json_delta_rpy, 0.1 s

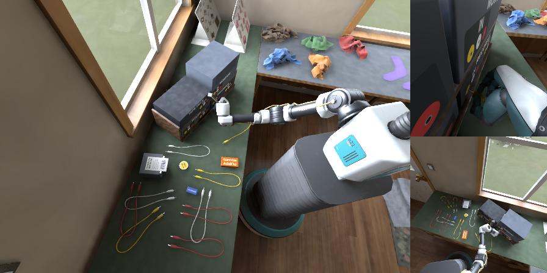R 394 -589 40, 30 -34 -89, -75 -66 0, 2, tips 19 34 107, 19 56 108, 7 45 63, -10 43 56, -22 41 51. Base. Camera 658 162 1054, -12 -46 -88, -98 20 3

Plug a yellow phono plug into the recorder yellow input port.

{"arm": {"position": {"x": -0.2, "y": 0.9, "z": 0.1}, "grip": 0.00, "thumb": {"thumb_x": -0.5, "thumb_y": 1.9, "thumb_z": -0.6}, "index": {"index_x": 0.0, "index_y": -2.1, "index_z": -0.7}}}
